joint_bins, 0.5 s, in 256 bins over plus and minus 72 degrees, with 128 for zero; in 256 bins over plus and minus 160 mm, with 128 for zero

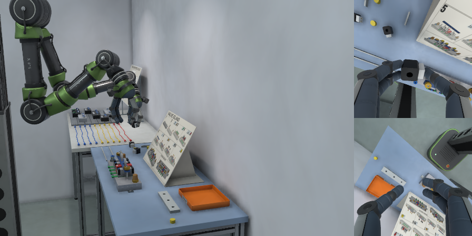R joints 18 -7 137 -17 -93 -160, 398 -359 1145, 0 0 -100, -70 71 0, 35, tips 0 -26 146, 12 26 146, -12 26 147. L joints 3 9 94 38 -92 111, 539 177 1007, -2 0 -100, 32 -95 0, 36, tips 0 26 145, 12 -26 146, -12 -26 146. Torso joints 812. Base. Camera 174 -1782 1453, 29 94 -21, 96 -29 0

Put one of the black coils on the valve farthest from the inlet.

128 128 128 128 128 128 71 128 128 128 128 128 128 128 128 128 93 134 120 129 109 108 42 128 128 128 128 128 128 128 128 128 128 128 128 128
